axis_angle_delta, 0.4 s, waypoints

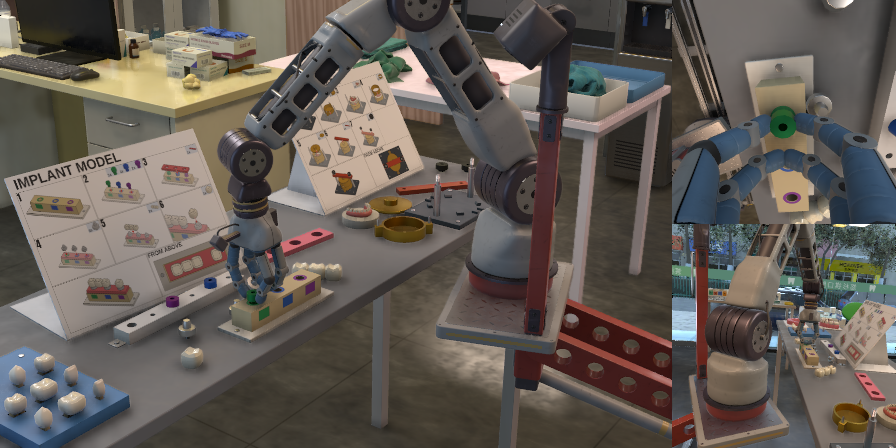R 691 306 65, -4 -9 -100, 92 -40 0, 17, tips 18 -17 146, 18 16 146, -18 5 142, -18 -5 142. Base. Camera 82 1785 826, 28 -88 -37, -95 -30 0

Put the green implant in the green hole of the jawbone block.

position: -1.0 1.2 -0.1; rotation: -0.01 -0.01 -1.00 54.2; gripper: 0.2; thumb: 0.0 2.2 -1.0; index: 0.1 -3.0 -1.6; middle: 0.0 -1.6 -1.0; ring: 0.0 1.6 -1.0
base: 0.0 0.0 0.0
